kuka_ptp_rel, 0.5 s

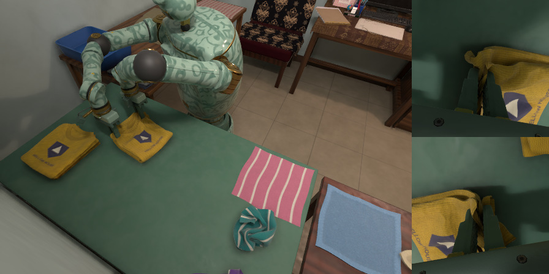R joints 108 5 -95 76 -108 91 25, 547 63 819, -6 18 -98, 32 -93 -19, 9. L joints 136 1 -121 109 137 -77 131, 413 18 819, -5 18 -98, -31 93 18, 8. Torso joints 167. Base. Camera 617 765 1541, -40 -50 -77, -81 58 3

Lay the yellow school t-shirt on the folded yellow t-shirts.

R: PTP_REL {A1 0.74, A2 -0.32, A3 0.31, A4 -0.06, A5 0.32, A6 0.66, A7 0.01}
R: GRIP(4.7)
L: PTP_REL {A1 1.01, A2 0.72, A3 0.44, A4 0.62, A5 1.00, A6 -0.60, A7 -0.15}
L: GRIP(4.6)
